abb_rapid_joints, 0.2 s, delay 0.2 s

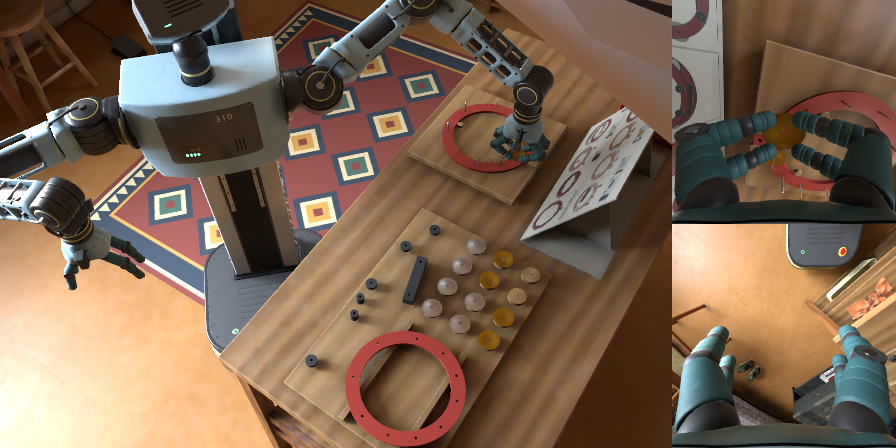R joints 89 71 -69 132 103 -105 -28, 356 -240 216, 0 0 -100, 0 100 0, 112, tips 19 -66 131, 19 66 131, -19 66 131, -19 -66 131. L joints 51 130 -91 90 119 -60 10, 130 682 82, 1 -1 -100, -53 -85 0, 13, tips 19 14 109, 19 -15 109, -19 -15 109, -19 15 109. Torso joints 637. Base. Camera 1079 186 1248, -58 3 -81, 15 99 -7
T_ROB_R: MoveAbsJ [89.5,71.4,-69.4,132.3,103.2,-104.5,-27.6], vmax, fine, tool0;
T_ROB_R: g_MoveTo 111.7;
T_ROB_R: Set_thumb [18.6,-65.9,131.1];
T_ROB_R: Set_index [18.6,65.7,131.2];
T_ROB_R: Set_middle [-18.6,65.7,131.2];
T_ROB_R: Set_ring [-18.6,-65.7,131.2];
T_ROB_L: MoveAbsJ [51.4,129.5,-91.0,89.5,118.9,-59.9,9.9], vmax, fine, tool0;
T_ROB_L: g_MoveTo 12.8;
T_ROB_L: Set_thumb [18.6,14.5,109.0];
T_ROB_L: Set_index [18.6,-14.5,109.2];
T_ROB_L: Set_middle [-18.6,-15.2,109.0];
T_ROB_L: Set_ring [-18.6,15.3,108.7];
Set_torso [637.2];
Set_base [0.0,0.0,0.0];

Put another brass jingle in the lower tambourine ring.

T_ROB_R: MoveAbsJ [89.4,71.4,-69.4,132.2,103.1,-104.6,-27.6], vmax, fine, tool0;
T_ROB_R: Set_thumb [18.6,-65.8,131.2];
T_ROB_L: MoveAbsJ [54.5,127.8,-97.4,82.4,120.4,-58.9,1.5], vmax, fine, tool0;
T_ROB_L: g_MoveTo 0.0;
T_ROB_L: Set_thumb [18.6,12.6,108.0];
T_ROB_L: Set_index [18.6,-11.2,106.7];
T_ROB_L: Set_middle [-18.6,-11.0,106.7];
T_ROB_L: Set_ring [-18.6,11.8,106.5];
